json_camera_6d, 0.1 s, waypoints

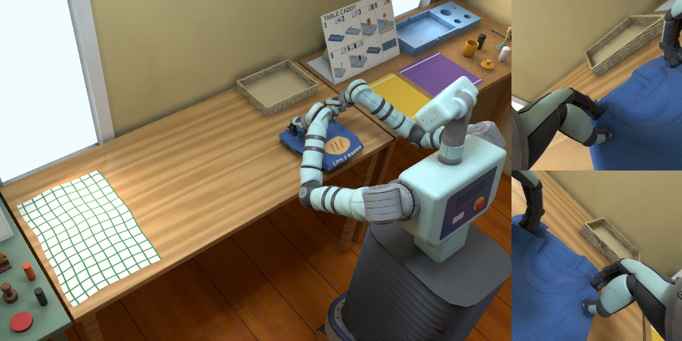R 284 -205 2155, -13 75 65, -64 -56 52, 27, tips 13 20 104, 18 59 105, 3 60 106. L 167 -136 2081, 6 62 78, 75 49 -45, 28, tips 13 -19 104, 17 -60 105, 3 -59 105. Base. Camera 1491, 6 -68 -73
{"right": {"position": [0.284, -0.205, 2.155], "rotation": [-0.756, 0.354, -0.550, -0.642, -0.564, 0.520], "gripper": 0.027, "thumb": [0.013, 0.020, 0.104], "index": [0.018, 0.059, 0.105], "middle": [0.003, 0.060, 0.106]}, "left": {"position": [0.167, -0.136, 2.081], "rotation": [0.657, -0.617, 0.433, 0.751, 0.486, -0.446], "gripper": 0.028, "thumb": [0.013, -0.019, 0.104], "index": [0.017, -0.060, 0.105], "middle": [0.003, -0.059, 0.105]}, "base": [0.000, 0.000, 0.000]}

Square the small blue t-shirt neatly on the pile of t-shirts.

{"right": {"position": [0.282, -0.198, 2.161], "rotation": [-0.753, 0.354, -0.554, -0.645, -0.559, 0.520], "gripper": 0.028, "thumb": [0.013, 0.019, 0.104], "index": [0.018, 0.059, 0.105], "middle": [0.003, 0.058, 0.105]}, "left": {"position": [0.166, -0.129, 2.089], "rotation": [0.657, -0.618, 0.432, 0.751, 0.486, -0.447], "gripper": 0.028, "thumb": [0.013, -0.019, 0.105], "index": [0.017, -0.059, 0.105], "middle": [0.003, -0.059, 0.105]}, "base": [0.000, 0.000, 0.000]}
